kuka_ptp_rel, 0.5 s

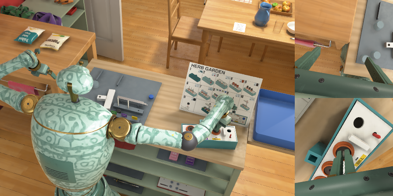R joints 135 89 -109 70 -136 125 -34, 404 -675 94, -1 1 -100, -50 -87 -1, 6. L joints 143 88 -80 144 152 -127 102, 361 332 226, 44 0 -90, 0 -100 0, 110. Torso joints 193. Base. Camera -709 -620 1391, 67 21 -72, 31 -95 2

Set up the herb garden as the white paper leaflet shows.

R: PTP_REL {A1 -0.02, A2 0.05, A3 0.01, A4 0.14, A5 -0.03, A6 0.08, A7 0.07}
R: GRIP(22.9)
